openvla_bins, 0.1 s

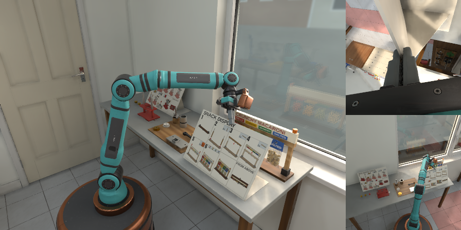R 293 38 1138, -2 96 -28, 70 21 68, 2. Base. Camera 779, -2 -91 -42

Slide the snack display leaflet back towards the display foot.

128 128 128 128 128 128 87 128 128 128
